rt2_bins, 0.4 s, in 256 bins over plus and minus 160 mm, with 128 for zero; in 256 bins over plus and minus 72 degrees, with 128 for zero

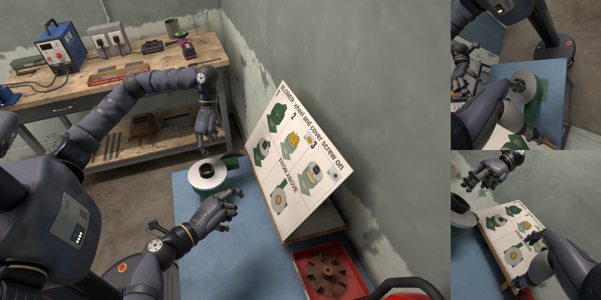R 556 -51 176, 67 24 -71, 51 55 66, 85, tips 15 -3 125, 24 97 126, 6 97 126, -10 40 66, -22 40 59. L 540 255 179, 29 9 -95, 64 72 26, 96, tips 16 12 123, 23 -105 124, 6 -106 125, -10 -40 62, -22 -39 58. Base. Camera 555 -424 779, 2 71 -70, 98 -15 -12

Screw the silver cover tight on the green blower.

0 128 128 128 128 128 128 28 128 128 128 128 128 128 128 128 128 128 128 128 128 128 128 156 191 133 109 101 175 0 128 128 128 129 128 128 128 128 128 128 128 129 128 128 129 128 128 128
